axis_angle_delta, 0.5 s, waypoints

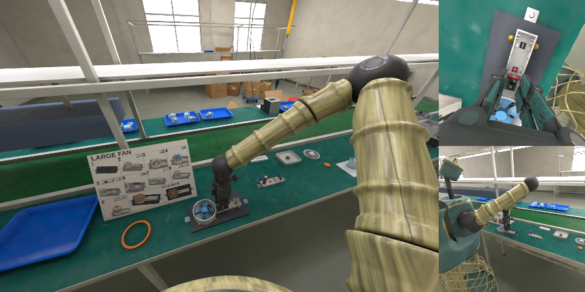R 525 -97 51, 0 0 -100, -99 -14 0, 26. Head -10 36. Camera 136 -16 658, 80 -15 -58, -18 -98 0

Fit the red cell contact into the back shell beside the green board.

position: -0.1 0.2 0.0; gripper: 2.1
head: 0.1 0.0
